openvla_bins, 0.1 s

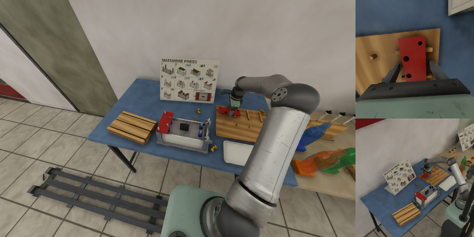R 363 -52 834, 0 65 76, 23 -74 63, 80. Base. Head 12 50. Camera 1448, 0 -65 -76

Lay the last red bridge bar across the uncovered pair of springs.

128 128 128 128 128 128 92 128 128 128 128 128
